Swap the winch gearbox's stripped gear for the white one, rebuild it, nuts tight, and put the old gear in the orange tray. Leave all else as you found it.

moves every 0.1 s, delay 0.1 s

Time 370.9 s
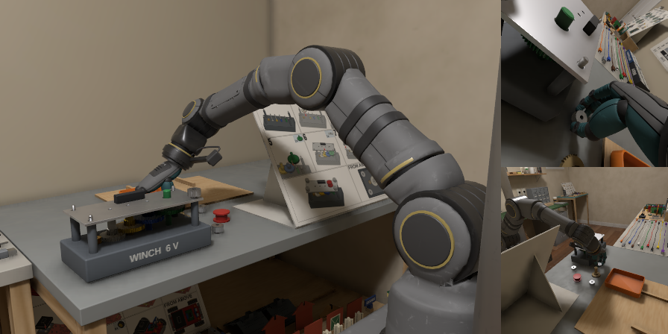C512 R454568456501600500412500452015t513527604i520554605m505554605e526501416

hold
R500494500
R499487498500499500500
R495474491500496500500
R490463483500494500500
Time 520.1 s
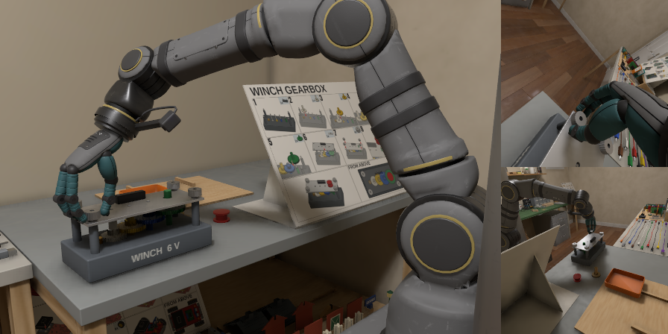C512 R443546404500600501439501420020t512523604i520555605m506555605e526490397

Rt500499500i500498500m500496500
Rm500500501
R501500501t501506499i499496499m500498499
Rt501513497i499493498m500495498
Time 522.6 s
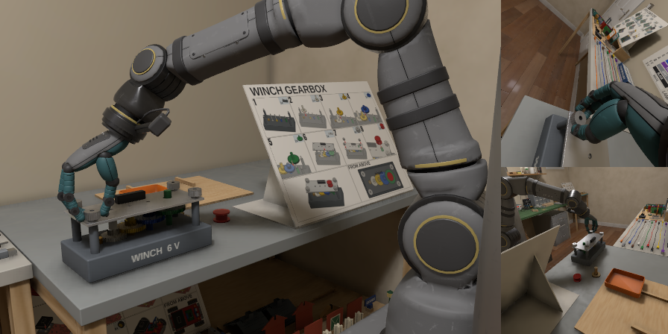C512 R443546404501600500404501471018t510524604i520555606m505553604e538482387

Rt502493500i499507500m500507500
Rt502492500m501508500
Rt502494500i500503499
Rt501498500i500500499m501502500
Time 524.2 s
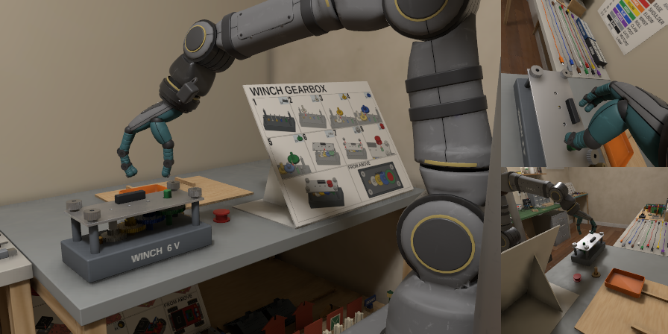C512 R461537432500600499406501533046t512510604i520569605m505569605e550479382

R538513560501543500500
R538519559501543500500
R537523557501543500500
R535531555501543500500
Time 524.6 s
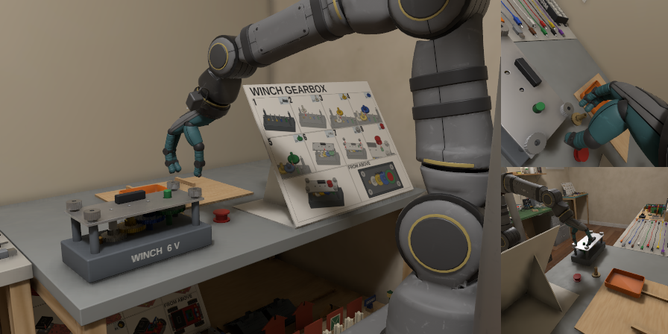C512 R472541449500600499427501569046t512510604i520569605m505569605e551479383

R532537551501542499500
R526542542501535499500
R520544532501527499500
R513538520501516500500
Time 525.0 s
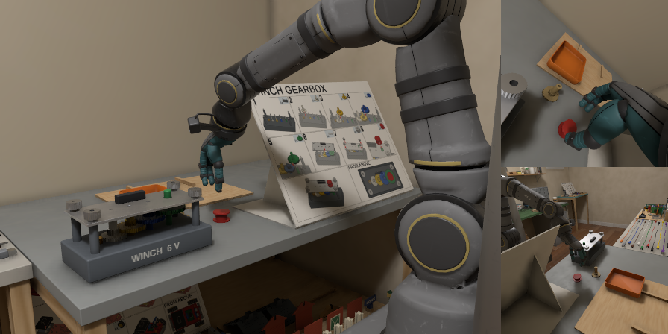C512 R482554465500600499466501594046t512510604i520569605m505569605e545481389

R507530510501509500500
R503518504
hold
hold
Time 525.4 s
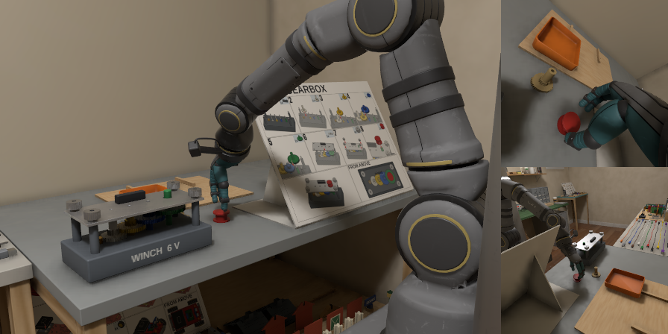C512 R484562468500600500474500597046t512510604i520569605m505569605e542482391

hold
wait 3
R500503500
R500506500
R500511500
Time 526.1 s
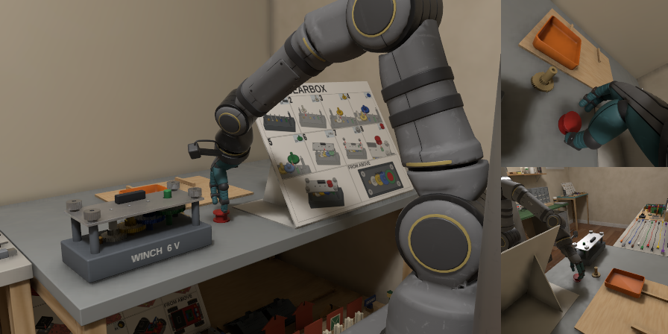C512 R484562468500600500474500597046t512510604i520569605m505569605e542482391

R501513501t500503500i500497500m500498500
R501513501i500499500m500499500
R500510501t501509500i500496500m500496500
R500507500t500502500
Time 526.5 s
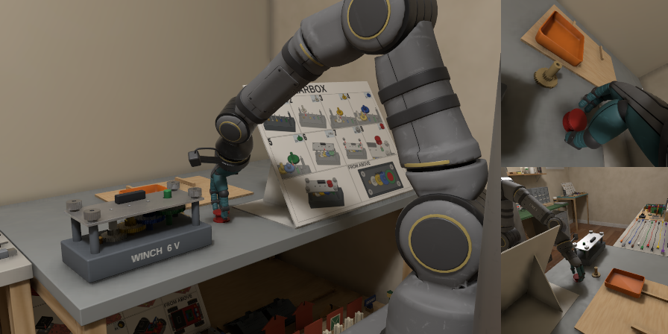C512 R484566468500600500474500596043t513512604i520567605m505568605e540483392

Rt500506500i500496500m500497500
Rt500498500i500499500
Rt500501500i500498500m500498500
Rt500503500i500495500m500496500
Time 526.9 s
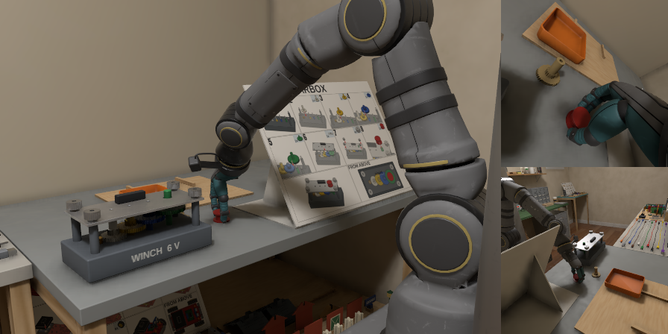C512 R484568468500600500474500597035t513516604i520564605m505564605e539483392

hold
Rt500504500i500495500m500496500
Rt500503500i500495500m500496500
Rt500503500i500495500m500496501
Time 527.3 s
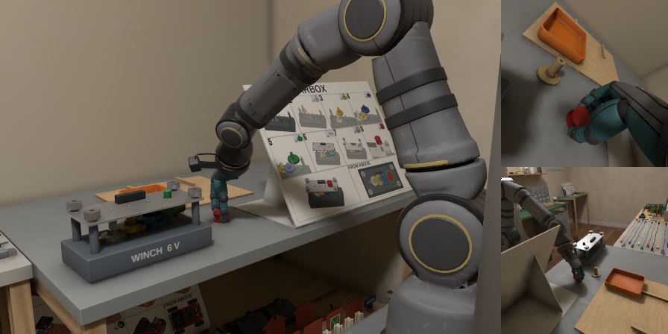C512 R484568468500600500474500597026t513520604i520557605m505559605e539483392

Rt500501500i500495500m500496501
Rt500499500i500500499m500496500
Ri500501500m500494500
Rt500505499i500497499m500498499
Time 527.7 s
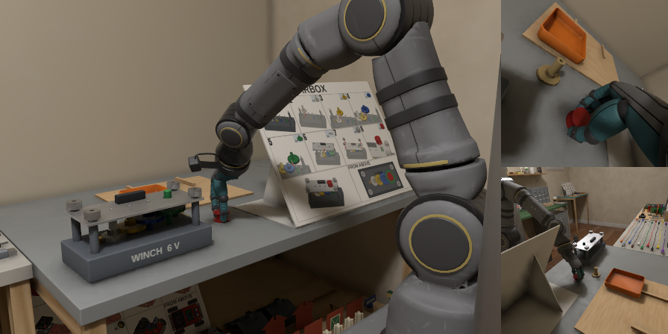C512 R484568468500600500474500597025t513519605i520556605m505556606e539483392

Rt501513497i499492498m500495497
hold
Rt501514497m499493497
Ri499494499m499492497
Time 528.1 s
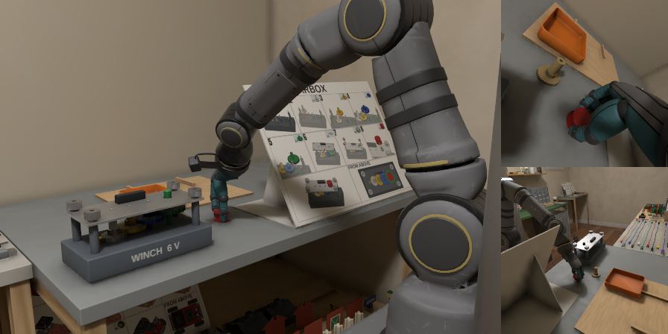C512 R484568468500600500474500597021t513521604i520553605m505556605e539483392

Rt501514497
Ri499493499m500491497
Ri499493498
Rt502514496
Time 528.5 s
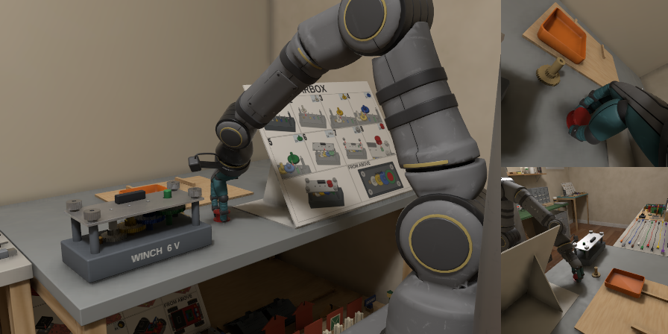C512 R484568468500600500474500597020t512522604i520553605m505556606e540483392

Rt502515496i499493498m500491496
hold
Rt502516496i499492498
Rm500490496
R500501500
